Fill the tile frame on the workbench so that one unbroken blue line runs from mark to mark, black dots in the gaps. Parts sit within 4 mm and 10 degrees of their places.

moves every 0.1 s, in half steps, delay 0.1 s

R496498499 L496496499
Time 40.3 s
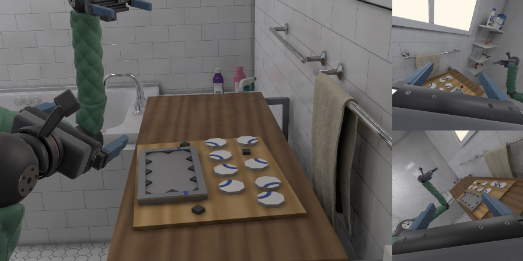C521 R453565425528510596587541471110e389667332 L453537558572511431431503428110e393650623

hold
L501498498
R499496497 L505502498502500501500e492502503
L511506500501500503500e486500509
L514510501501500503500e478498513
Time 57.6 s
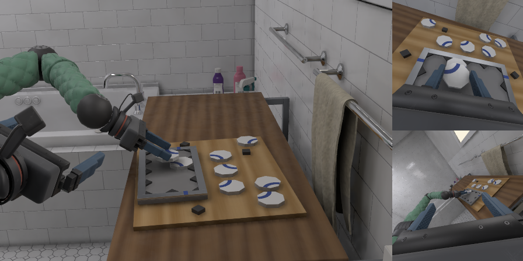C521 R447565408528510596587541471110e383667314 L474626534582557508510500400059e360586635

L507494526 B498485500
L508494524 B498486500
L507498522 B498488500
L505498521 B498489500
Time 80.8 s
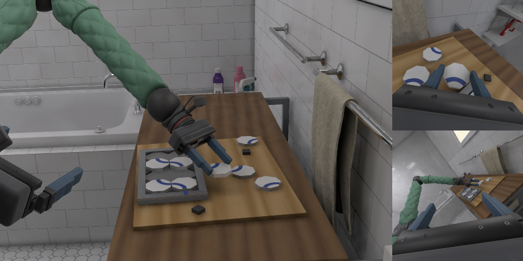C521 R442565397528510596587541471110e378667303 L504624507563555445434500425060e380525597

L419510544500494500500
L430512537
L451512526502498501500
L472508513502498501500
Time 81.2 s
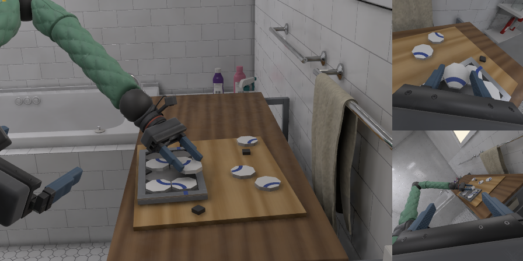C521 R442565397528510596587541471110e378667303 L487627516565554447437500422060e362532609

L488504504
L495500502
hold
hold
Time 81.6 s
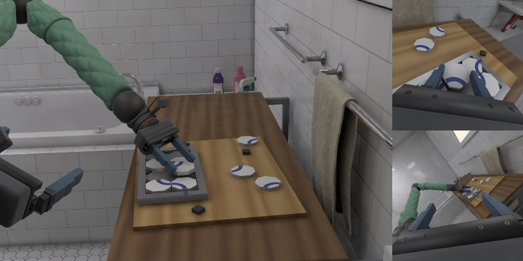C521 R443565397528510596587541471110e378667303 L484628518565555448438500422060e359534612

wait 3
L496496500
hold
hold
L498498499
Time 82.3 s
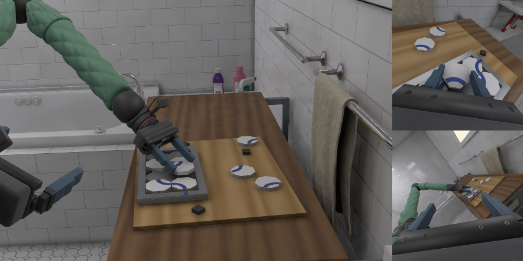C521 R442565397528510596587541471110e378667303 L483628519565555448438500422060e358534612

L498502499e517504496
L498508499e518510498
L498510499e516516502
L498508499e514518503
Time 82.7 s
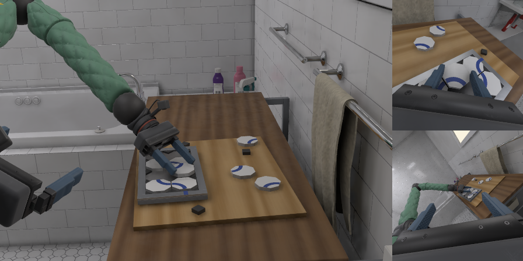C521 R442565397528510596587541471110e378667303 L484630519565555448438500422060e359535612

L496504499e512516502
L496502499e513510501
L496500499e513506499
Le514502497
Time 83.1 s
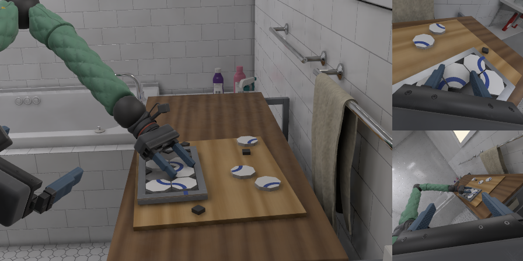C521 R442565397528510596587541471110e378667303 L484632519565555448438500422060e359538613

hold
hold
hold
L498496499500500500510
L498496499500500500507
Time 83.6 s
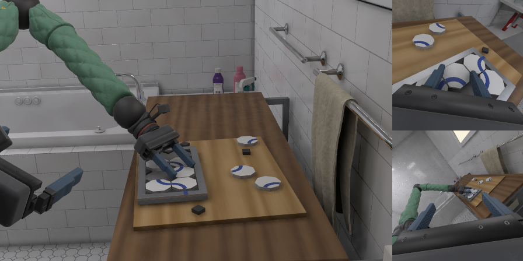C521 R442565397528510596587541471110e378667303 L484632519565555448438500422060e359539613

hold
hold
L496492500
L496482500
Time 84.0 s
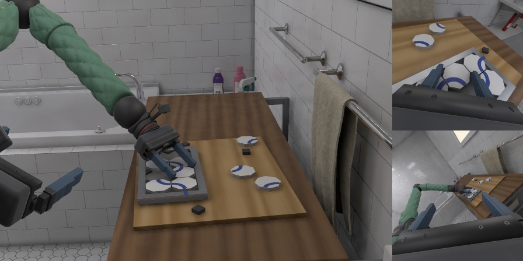C521 R442565397528510596587541471110e378667303 L484632519565555448438500422067e359539613

L505470498500502500500
L517464494500504500500
L536470490501510498508
L556482489501516498500e587422418
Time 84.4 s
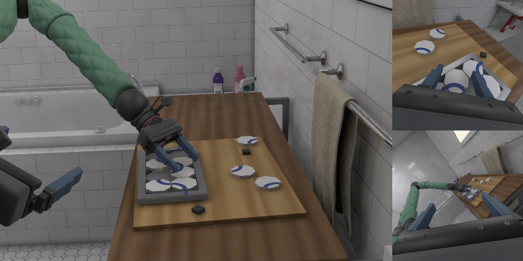C521 R442565397528510596587541471110e378667303 L487626518564555446436500423067e361530609

L574492486500520500500e605430406
L586494484500522500500e617448397
L589496481500524500500e619466398
L590494479500524500500e617486402
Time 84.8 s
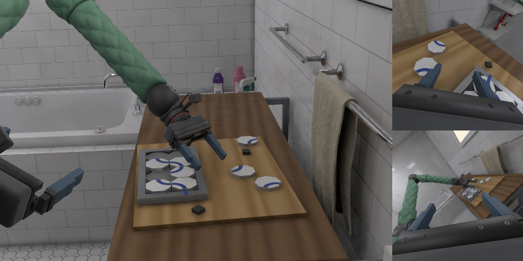C521 R443565397528510596587541471110e378667303 L501626516556555438426500432075e380515590

L593496480500526500500e615506407
L591500482501524498500
L588504483501522498500
L575508484500520500500
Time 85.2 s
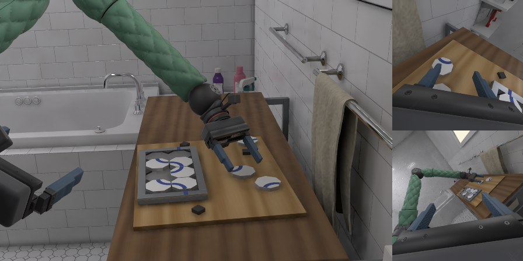C521 R443565397528510596587541471110e378666303 L524626511542555428414500450075e402513571

L556508487500516500500
L533506493501508498500
L514502497499504497500
hold
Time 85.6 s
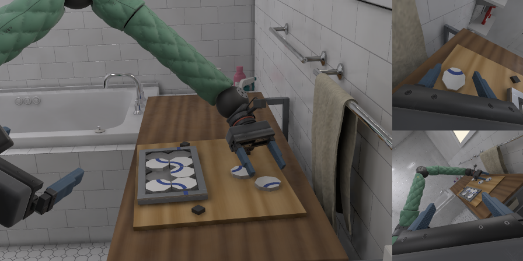C521 R443565397528510596587541471110e378666303 L535629509534555424409500459075e415519561

hold
hold
hold
L500508500
L500518500
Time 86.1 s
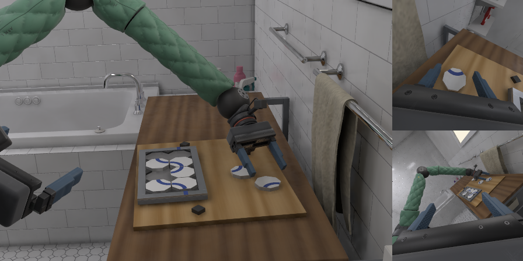C521 R442565397528510596587541471110e378666303 L535629509534555424409500459075e416520561

L498524499
L496522499
L497516497
L497506497
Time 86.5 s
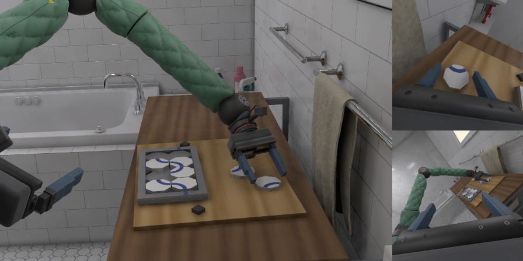C521 R443565397528510596587541471110e378666303 L536635509534555424409500459075e417523561

hold
hold
L498496499500500500477
hold
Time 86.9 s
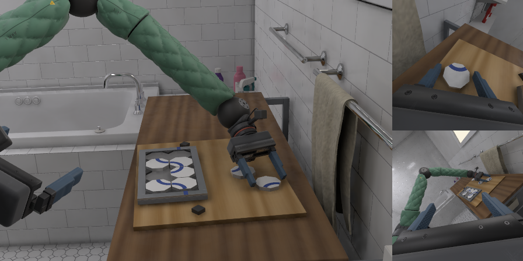C521 R442565397528510596587541471110e378666303 L536636509534555424409500459075e418524562

hold
hold
L496494499
L496484499
L494472498e502498494
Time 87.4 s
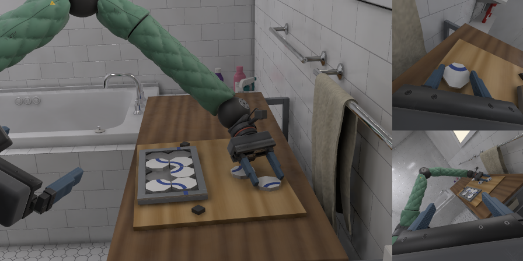C521 R442565397528510596587541471110e378666303 L536636509534555424409500459060e418524561

L480456501501496498500
L462448505500492500500
L435452507500488500500
L415464508500484500500
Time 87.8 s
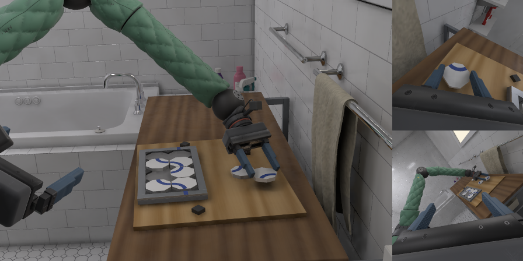C521 R443565397528510596587541471110e378666303 L532629509537555425410500456060e412518564

L403480512500480500500e429476556
L397492512500480500500e423490567
L395498511500480500500e421502570
L395498511502480501500e418512573
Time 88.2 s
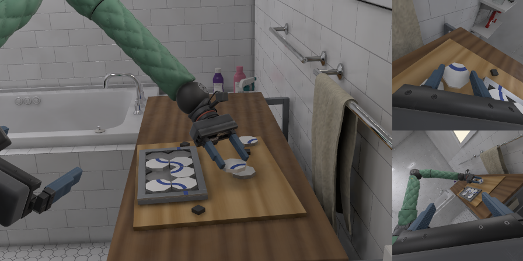C521 R442565397528510596587541471110e378666303 L512624511547554431417501444060e393511578

L397496512502480501500
L399496512499480502500
L410498510499484502500
L422502508500486500500
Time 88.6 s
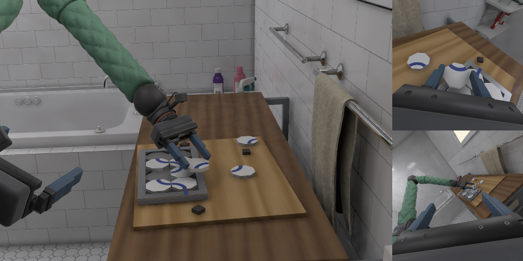C521 R442565397528510596587541471110e378667303 L490624514557555439427500432060e370516597

L431504508500486500500
L438508506500488500500
L445508504500490500500
L456508502500492500500
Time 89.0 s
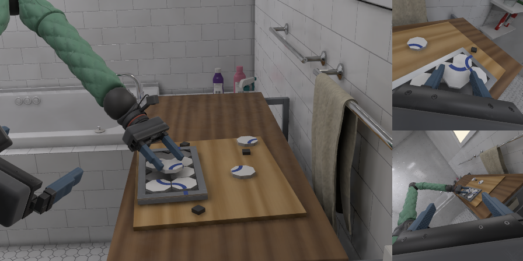C521 R442565397528510596587541471110e378667303 L475626516563555445434500425060e353530611

L470506501500494500500
L483504500
hold
hold
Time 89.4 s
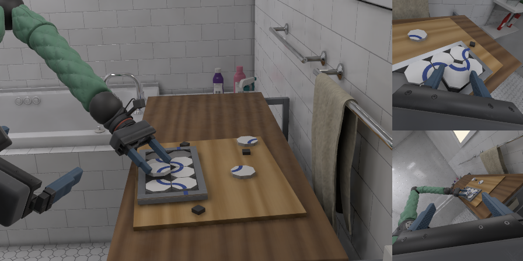C521 R442565397528510596587541471110e378667303 L469628517565555448438500422060e346540617

L496496499
hold
L496498500
L496502500
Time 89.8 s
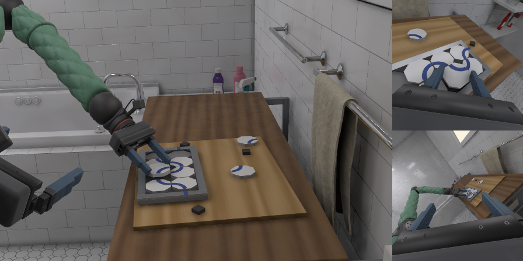C521 R442565397528510596587541471110e378667303 L468628517565555448437500422060e346540617

L496504499
L496508499
L496510499
L498508499
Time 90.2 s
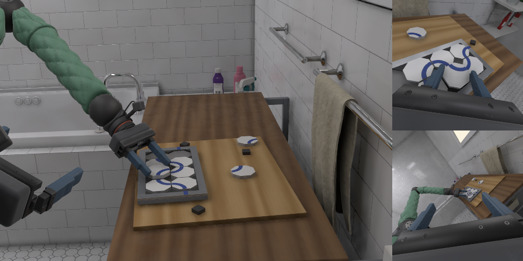C521 R442565397528510596587541471110e378667303 L468630517565555448437500422060e346542618

L497506501
L496504500
hold
L496498499
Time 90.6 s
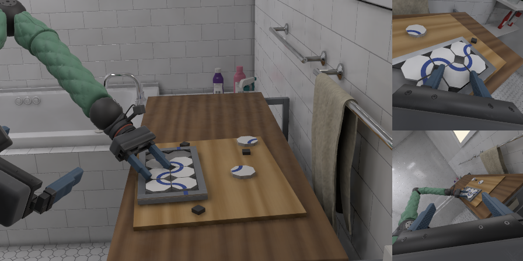C521 R442565397528510596587541471110e378667303 L468632517565555448437500422060e346545619

hold
hold
L496498499500500500510
L496498499500500500507
hold
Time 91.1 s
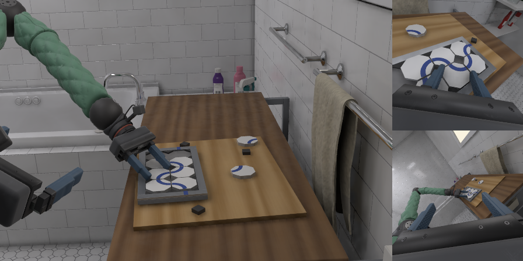C521 R442565397528510596587541471110e378667303 L468632517565555448437500422068e346545619

hold
L498494499
L498484499
L504474500
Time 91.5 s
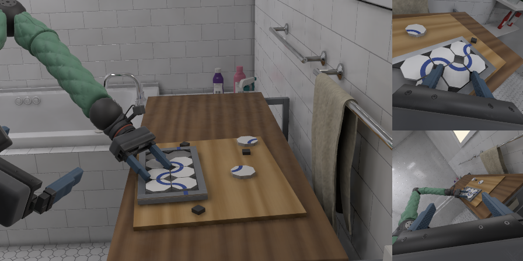C521 R442565397528510596587541471110e378667303 L468632517565555447437499422067e346545619

L515464501
L535466505503500499508
L557478509502498501500
L573490511
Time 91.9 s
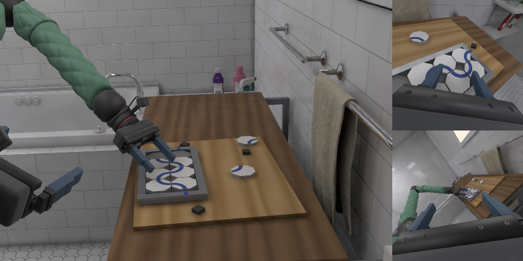C521 R442565397528510596587541471110e378667303 L472626518565555448438500422067e348536615

L582496515500498500500
L587494514
L590494516
L593494515502498501500
